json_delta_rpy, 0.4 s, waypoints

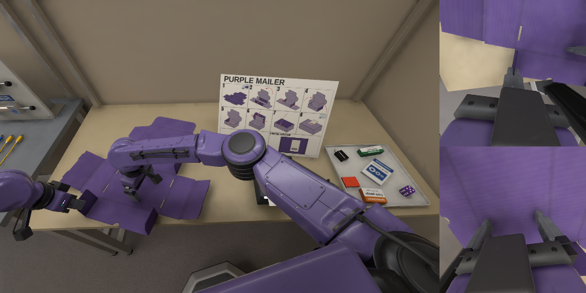R 496 162 16, 4 8 -100, 86 -51 0, 94. L 459 350 62, 19 -12 -97, -51 -86 1, 2. Base. Head -16 52. Camera 119 -21 646, 59 -17 -79, -27 -96 0

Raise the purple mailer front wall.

{"right": {"position": {"x": 0.0, "y": 0.0, "z": -8.1}, "rotation": {"roll": 0.1, "pitch": 0.2, "yaw": 0.0}}, "left": {"position": {"x": 20.5, "y": -8.6, "z": 11.1}, "rotation": {"roll": 10.0, "pitch": 15.0, "yaw": 1.5}, "grip": 0.04}, "head": {"pan": 0.2, "tilt": -0.1}}
